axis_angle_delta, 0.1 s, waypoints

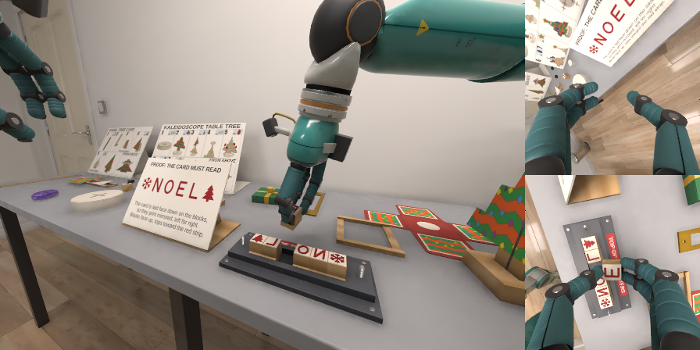R 444 -127 90, 28 10 -96, 68 -73 12, 22, tips 0 -20 145, 12 19 146, -12 19 146. L 487 222 231, 55 -2 -84, -83 -13 -54, 40, tips 0 29 146, 12 -28 147, -12 -28 146. Base. Camera 189 -20 204, 96 -21 -21, -21 -98 0

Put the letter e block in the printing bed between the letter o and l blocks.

right position: -2.2 1.5 -0.4; rotation: -0.21 0.58 0.79 13.1; gripper: 0.7; thumb: 0.0 0.9 -0.3; index: 0.0 -0.8 -0.2; middle: 0.0 -0.9 -0.2
left position: 0.0 0.0 0.0; gripper: 4.1; thumb: 0.0 0.0 -0.1; index: 0.0 0.0 0.0; middle: 0.0 -0.1 0.0
base: 0.0 0.0 0.0
